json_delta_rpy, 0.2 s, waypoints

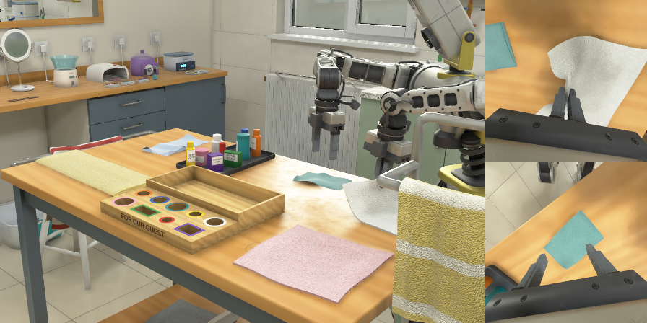R 429 25 84, 0 0 -100, -31 95 0, 75. L 348 248 69, 6 -11 -99, -48 87 -12, 7. Base. Camera 907 1517 553, -15 -94 -31, -99 16 1

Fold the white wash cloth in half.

{"right": {"position": {"x": 0.0, "y": 0.0, "z": -0.3}, "rotation": {"roll": -0.8, "pitch": 0.0, "yaw": 0.0}}, "left": {"position": {"x": -12.8, "y": 23.2, "z": 20.3}, "rotation": {"roll": -3.9, "pitch": -1.9, "yaw": 0.0}, "grip": 0.07}}
